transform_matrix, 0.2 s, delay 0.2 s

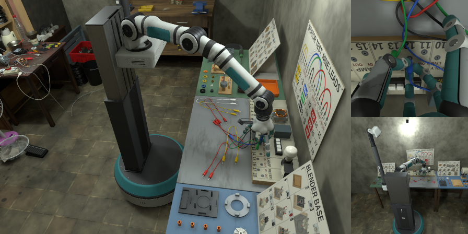R 729 -293 61, 9 1 -100, 81 58 8, 6, tips 0 -10 144, 90 -29 145, 8 8 144, -8 9 145, -89 -29 145. Base. Camera 557 -1238 1017, -19 73 -66, 98 20 -7
matrix: -0.583 0.808 0.086 0.729 0.811 0.585 0.009 -0.293 -0.043 0.075 -0.996 0.061; gripper: 0.006; thumb: 0.000 -0.010 0.144; index: 0.090 -0.029 0.145; middle: 0.008 0.008 0.144; ring: -0.008 0.009 0.145; little: -0.089 -0.029 0.145
base: 0.000 0.000 0.000

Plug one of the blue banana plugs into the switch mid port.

matrix: -0.584 0.807 0.085 0.729 0.811 0.585 0.011 -0.293 -0.041 0.075 -0.996 0.057; gripper: 0.010; thumb: 0.000 0.016 0.123; index: 0.089 -0.029 0.145; middle: -0.006 -0.009 0.128; ring: 0.008 -0.011 0.127
